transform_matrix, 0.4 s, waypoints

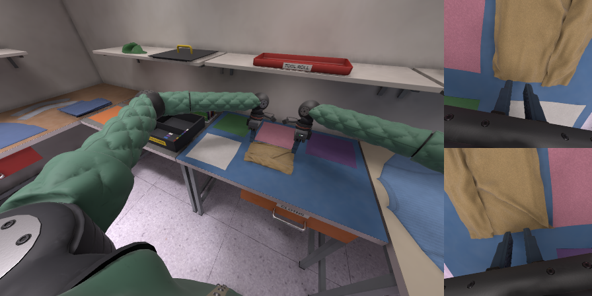R 817 -71 812, -19 0 -98, 98 -3 -19, 20. L 819 152 812, -19 0 -98, -98 3 19, 20. Base. Camera 142 35 1324, 69 31 -66, 41 -91 0
right matrix: 0.030 0.982 -0.188 0.817 1.000 -0.030 0.003 -0.071 -0.002 -0.188 -0.982 0.812; gripper: 0.020
left matrix: -0.031 -0.982 -0.187 0.819 -1.000 0.031 0.005 0.152 0.001 0.187 -0.982 0.812; gripper: 0.020
base: 0.000 0.000 0.000

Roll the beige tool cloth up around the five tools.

right matrix: 0.029 0.997 -0.074 0.848 1.000 -0.029 0.003 -0.069 0.001 -0.074 -0.997 0.807
left matrix: -0.033 -0.997 -0.071 0.851 -0.999 0.033 -0.001 0.151 0.004 0.071 -0.997 0.807
